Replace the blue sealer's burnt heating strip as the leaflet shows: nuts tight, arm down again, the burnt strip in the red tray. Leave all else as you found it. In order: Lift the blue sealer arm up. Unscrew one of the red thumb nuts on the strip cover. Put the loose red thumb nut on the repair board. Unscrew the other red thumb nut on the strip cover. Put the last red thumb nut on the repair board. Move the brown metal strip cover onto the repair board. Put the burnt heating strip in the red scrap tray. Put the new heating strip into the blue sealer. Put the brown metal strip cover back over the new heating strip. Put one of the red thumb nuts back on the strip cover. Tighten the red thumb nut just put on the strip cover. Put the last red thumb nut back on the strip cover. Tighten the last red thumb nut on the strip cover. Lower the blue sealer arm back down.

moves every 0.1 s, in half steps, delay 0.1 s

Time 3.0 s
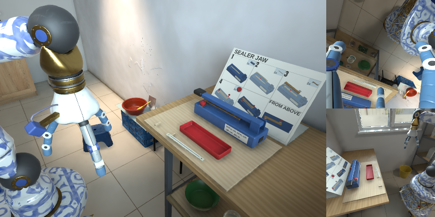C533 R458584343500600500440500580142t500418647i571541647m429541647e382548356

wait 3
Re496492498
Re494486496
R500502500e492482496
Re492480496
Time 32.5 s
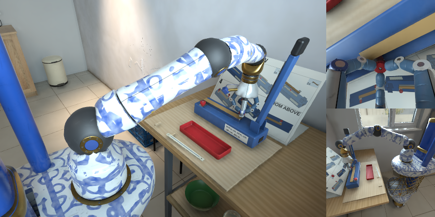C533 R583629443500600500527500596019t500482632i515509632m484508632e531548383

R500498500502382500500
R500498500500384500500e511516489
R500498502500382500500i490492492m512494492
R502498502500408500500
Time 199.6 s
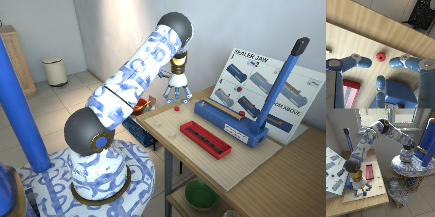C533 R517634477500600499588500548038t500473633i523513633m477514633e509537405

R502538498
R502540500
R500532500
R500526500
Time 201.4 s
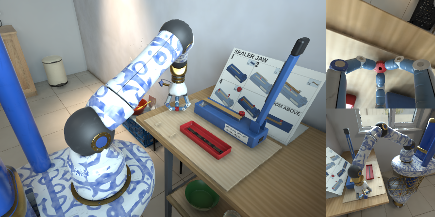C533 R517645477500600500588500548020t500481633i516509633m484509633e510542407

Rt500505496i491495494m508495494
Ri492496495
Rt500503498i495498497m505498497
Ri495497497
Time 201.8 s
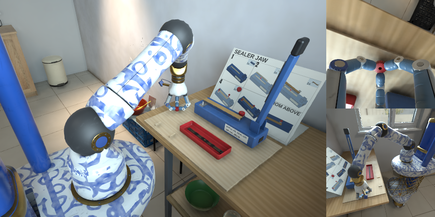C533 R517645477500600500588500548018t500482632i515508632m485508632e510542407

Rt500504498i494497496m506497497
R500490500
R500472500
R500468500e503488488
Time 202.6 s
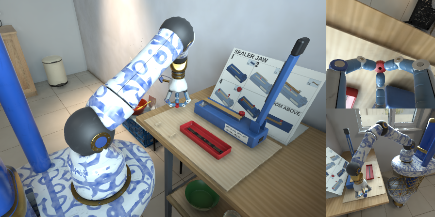C533 R517640477500600500588500548018t500482632i515508632m485508632e510540406

R508472496
R514448495500494500500
R518452493502464502500
R520472493500432502500
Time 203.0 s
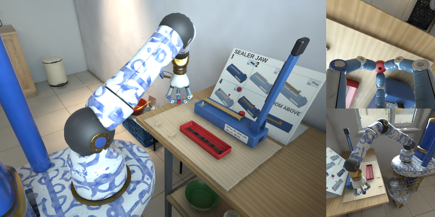C533 R519633477500600500585500553018t500482632i515508632m485508632e510537404

R524482493500416500500
R524484493500410500500
R525484490500410500500e527514480
R529484490500410500500e529516478
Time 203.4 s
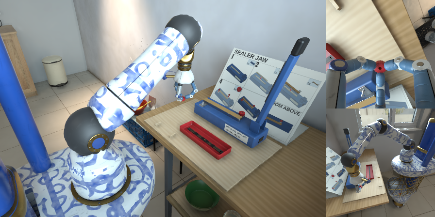C533 R524629475500600500537500593018t500482632i515508632m485508632e514538400

R529484488500410500500e525514480
R529484488500408500500e523512481
R531484490500408500500e521514481
R529484490500410500500e519514483
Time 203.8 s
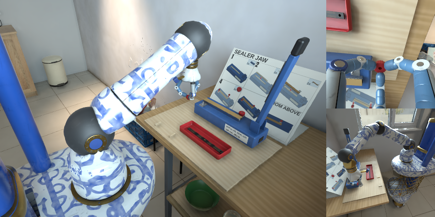C533 R531625472500600500470500595018t500482632i515508632m485508632e520541395

R527484490500410500500e519514483
R529484488502408500500e519514483
R527488490502410500500e515512485
R525488490500410500500e513514489
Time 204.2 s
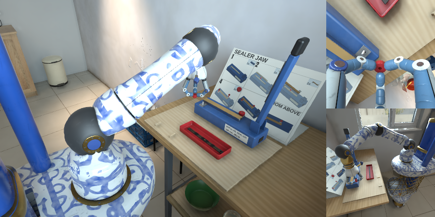C533 R537622470499600500416499555018t500482632i515508632m485508632e524544391

R522488493500410498500e513516491
R520494493500416498500
R518502493500444500500
R518510493500474500500
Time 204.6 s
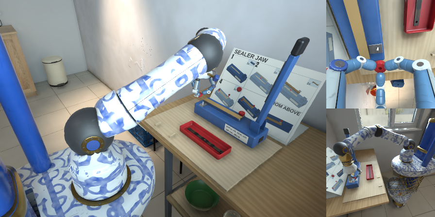C533 R542620468500600500400500495018t500482632i515508632m485508632e527547389

R514510495
hold
hold
hold
R503504490
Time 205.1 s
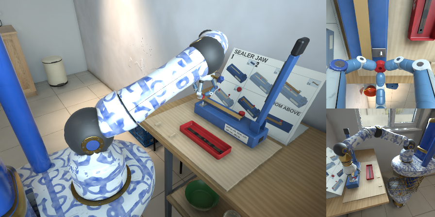C533 R544622467500600500401500489018t500482632i515508632m485508632e528549388

R507508484
R507510486
R506510492
R502512496
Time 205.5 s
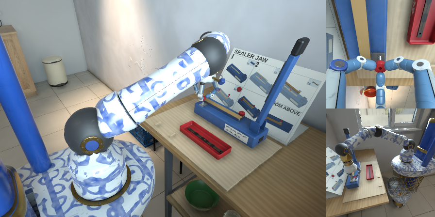C533 R545624465500600500401500489018t500482632i515508632m485508632e529548386

R500512498
hold
R500506500
hold
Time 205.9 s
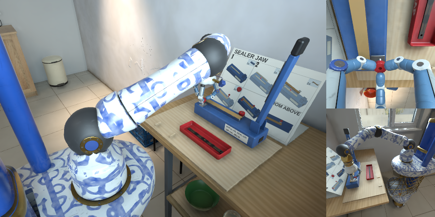C533 R545625464500600500401500489018t500482632i515508632m485508632e529549386

hold
hold
hold
R500508500t500508496i489493492m512495492
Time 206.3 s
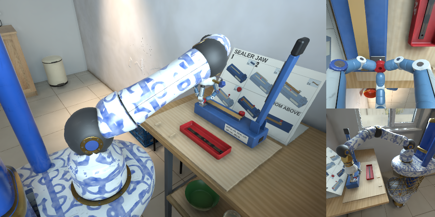C533 R546626465500600500401500489018t500482632i515508632m485508632e529549386

R500516500500506500500t500508495m513494491
R500514500500544500500i488493491
R500504500500588500500e494490504
R500502500500608500500
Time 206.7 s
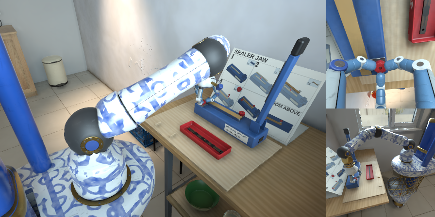C533 R546628465500600500401500511018t500482632i515508632m485509632e529549387

R500502500500610500500
R500502500498610500500e488486507
R500502498498610502500
R500502498500610502500
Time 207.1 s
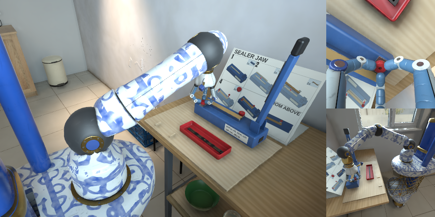C533 R546628465500600500442500581018t500482632i515508632m485509632e527546388

R500502498500610500500
R498502498498610500500e485484511
R498502500498610500500
R498502500500610500500
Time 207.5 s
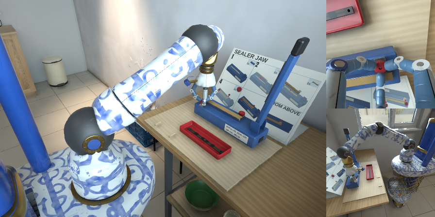C533 R546628465500600500520500598018t500482632i515508632m485509632e524542390

R498502498500610500500
R498502498500610500500e487488509
R498502500500610500500
R498502500500608502500
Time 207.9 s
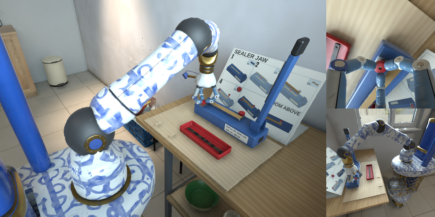C533 R546628465500600500586500550018t500482632i515508632m485509632e520538393

R498502500500608502500
R498502500498610500500
R498502500498610500500e481490515
R498504502500610500500
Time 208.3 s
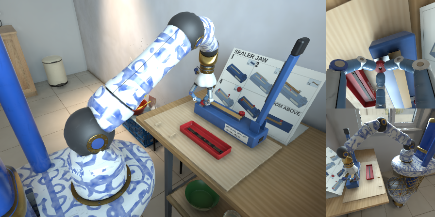C533 R546628465500600500596500471018t500482632i515508632m485509632e515535396

R498504502500610500500
R498504502498608500500
R498502502498602500500e481494513
R498502502500564498500
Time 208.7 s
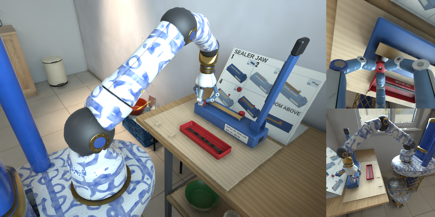C533 R546628465499600500544500410018t500482631i515508632m485509632e511533399

R498502502500522498500
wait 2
Rt500506497i490495494m510495494
Rt500502499i496498498m504498498
Rt500499500i501500500m499500500
Rt500498500i501501500m499501500
Rt500497500i502501500m498501500
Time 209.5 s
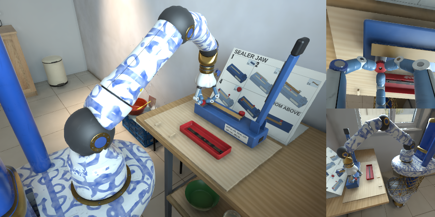C533 R546628465500600500525500403019t500482632i515508632m485509632e509532400

Rt500497500i503501500m497501500
Ri503501500m497501500
hold
R500500500500492500500
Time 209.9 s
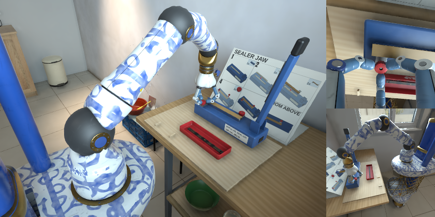C533 R545628465500600500526500403025t500479632i518510632m483510631e509533400

R500500500500454502500i501501501m499501501
R500498500500412502500t500499501
R502498500502394500500
R500498500502392500500e525510480
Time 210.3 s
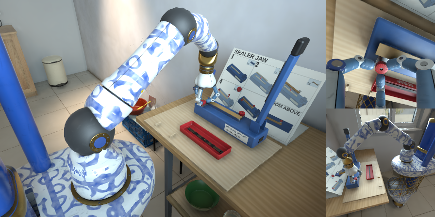C533 R545628465500600500557500418027t500478632i519511632m481511632e511534399

R500498498500390500500
R502498498500388500500
R500498500502390500500m499500500
R500500500500390500500
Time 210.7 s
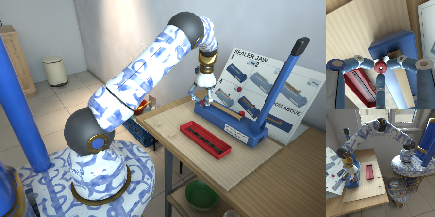C533 R546628465500600500599500486028t500478632i519511633m481511632e516536396

R500500500500392500500e523518487
R500500500500390502500
R500498498500390502500
R500498500502390500500
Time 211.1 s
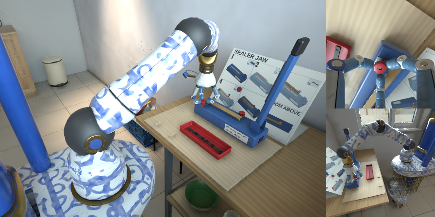C533 R545628465500600500577500563028t500477632i519511633m480511632e520539393

R500500500502390500500e519518487
R500502500500390500500
R500500500500390500500
R500500500500390500500e517520491
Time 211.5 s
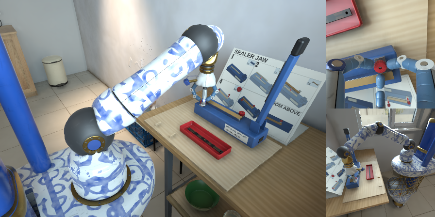C533 R546628465500600500495500600028t500477632i519511633m480511632e525543390

R500500500500390500500
R502502500502390500500
R500500500502392500500e513520491
R500500500500392498500
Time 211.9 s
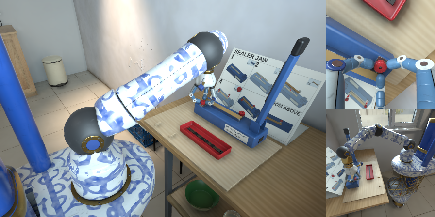C533 R546628465499600500429500571028t500477632i519511633m480511632e527546388

R500502500500390498500
R500502500500396500500e513522491
R500500500500436500500
R500500500500478500500
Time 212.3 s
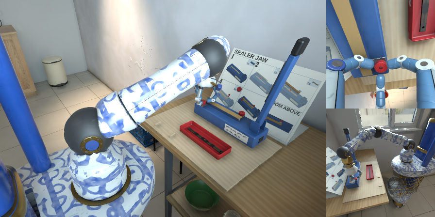C533 R546628465500600500400500498028t500477632i519511633m480511632e530551387

hold
hold
Rt500503500i497499500m502499500
Rt500505500i496498500m504498500
Rt500505500i496497500
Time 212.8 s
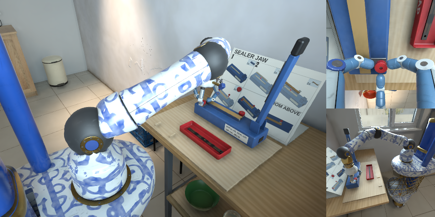C533 R546628465500600500401500488027t500478632i519511633m481511632e530551387

Rt500504500i500500499m504498500
Rt500500499i497498498m502499499
Rt500502498i494496496m504498497
hold
Rt500502499i495498498m502499499
R500500500500508500500
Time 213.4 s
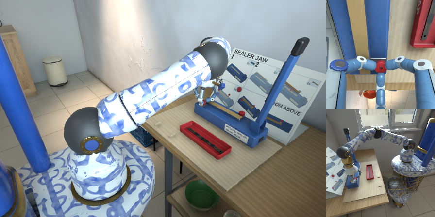C533 R546628465500600500401500488019t500482632i516509632m485509631e530551387

R500500500500546500500
R500500500500588500500
R500500500500606500500
R500502500500608500500e490486507
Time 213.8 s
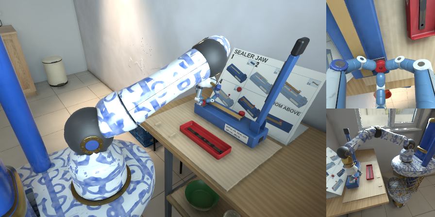C533 R546628465500600500403500522019t500482632i516509632m485509631e529549387

R500502500498610500500
R500502500498612502500
R500502500500610500500
R500502500500610500500e488484507
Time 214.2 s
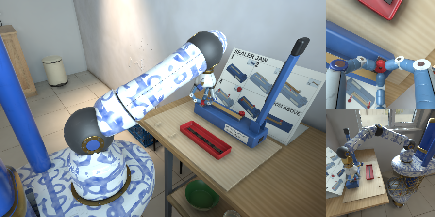C533 R546628465500600500450500587019t500482632i515509632m485509631e526545389

R500502500500610500500
R500502500500610500500
R498502500498610500500
R500502500498610500500e485488511
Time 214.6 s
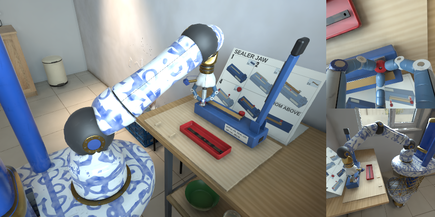C533 R546628465500600500530500595019t500482632i515509632m485509631e523541391

R500502500500610500500
R500502500500610500500
R500502500500610500500
R500502500500610500500e483490511
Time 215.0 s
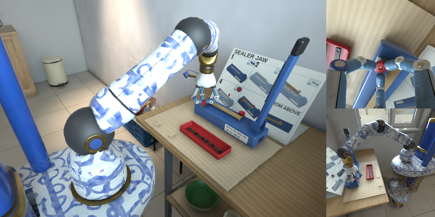C533 R546628465500600500591500542019t500482632i515509632m485509631e519538393

R500502500500610500500
R500502500498610500500
R500502500498612500500
R500502500500610500500e483490513
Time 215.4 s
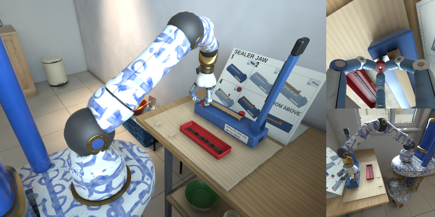C533 R546628465500600500592500461019t500482632i515509632m485509632e514535396

R500502500500610500500
R500502500500602500500i497497498m502498499
R500502500498564498500
hold
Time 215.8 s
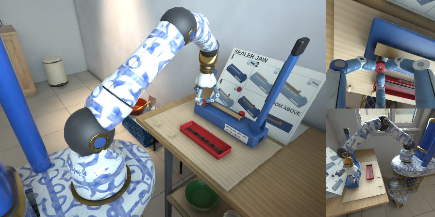C533 R546628465499600500535501406019t500482632i515509632m484509632e510533399

R500502500500502500500
hold
Rt500501499i498498498m501498499
Ri499499500m500499500
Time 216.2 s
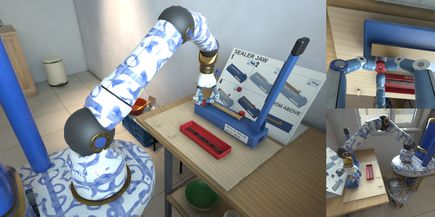C533 R546628465500600500526500403019t500482632i515508632m484509632e509533400

Rt500499500i501500500m500501500
Rt500499500i501501500m499501500
Rt500498500i502501500m498501500
Rt500497500i503502500m497502500
hold
Ri502502500
R500500500500492500500t500499501m499500501
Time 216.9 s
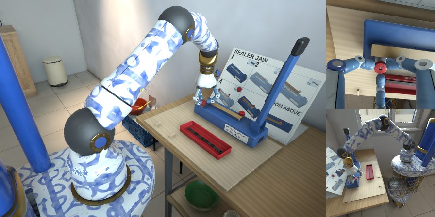C533 R546628465500600500526500403026t500479632i518510632m482510631e509533400

R500500500500454500500m499500501
R500498500500412500500e521508485
R500498500500394500500
R500498500502392500500
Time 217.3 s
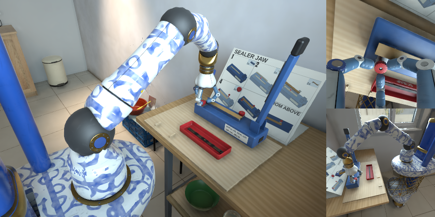C533 R546628465500600500557500418028t500478633i519511632m481511632e511534399

R498498500502390500500
R500498500500390500500
R500500500500390500500e525518484
R500500500500392502500
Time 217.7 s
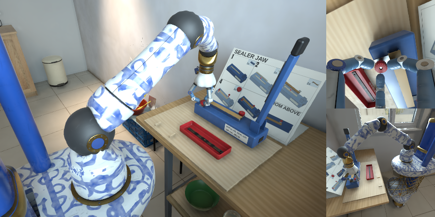C533 R546628465500600500599500487028t500478633i519511632m481511632e515535396

R500498498500392502500
R500498500500390500500
R500500500500390500500
R500500500500390500500e521520487
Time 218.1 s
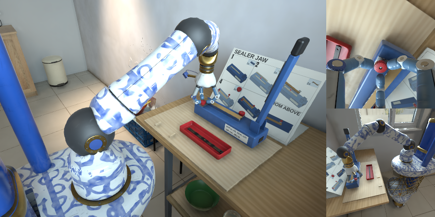C533 R545628465500600500577500564028t500478633i519511632m481511632e520539392

R500500500500390500500
R502500500502392500500
R500500500500392500500
R500500500500392500500
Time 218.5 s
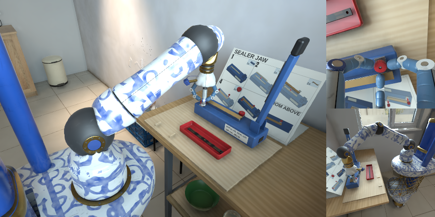C533 R546628465500600500505500600028t500478633i519511632m481511632e524542390

R500500500500390500500e519522489
R500502500500390500500
R500502500500390500500
R500500500502390500500
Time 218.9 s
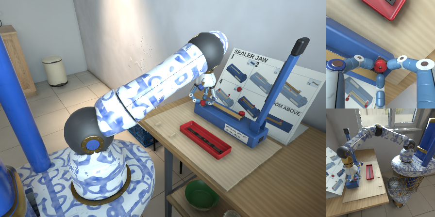C533 R546628465500600500430500571028t500478633i519511632m481511632e527547388

R500500500502390500500e513522491
R500500500500398500500
R500502500500436500500
hold
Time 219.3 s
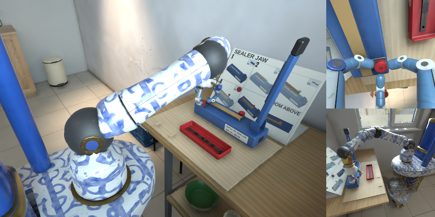C533 R546628465500600500400500498028t500478633i519511632m481511632e530551387

hold
hold
Rt500505500i496497500m504498500
hold
